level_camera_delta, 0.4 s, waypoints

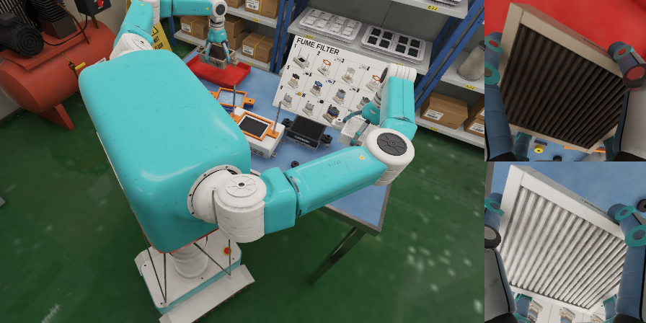R 439 635 624, 0 100 1, -67 -1 75, 126, tips 0 -74 122, 61 0 124, 0 75 121, -62 0 124. L -68 720 1173, 1 100 -1, 71 0 70, 110, tips 0 62 125, 73 0 121, 0 -62 124, -74 0 121. Base. Camera 836, 5 79 61, 100 -6 0

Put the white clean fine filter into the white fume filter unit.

R500499500500500500494t500517505i469503500m501476506r532503500 L507555536501500500485t499485502i482503505m497534500r520503506
